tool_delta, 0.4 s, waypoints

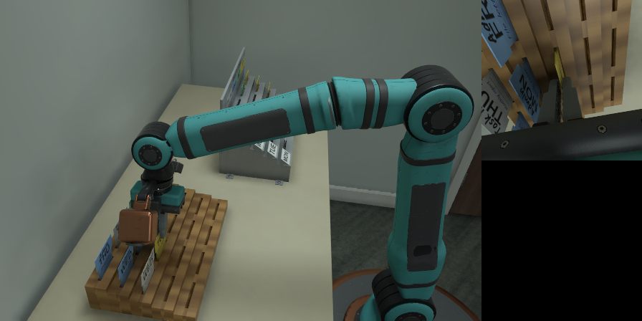R -161 698 690, -2 99 -13, 99 0 -15, 5. Base. Camera 812, 2 58 82, 100 -4 0

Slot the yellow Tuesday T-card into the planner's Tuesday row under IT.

R498500487500500500495 B500500500
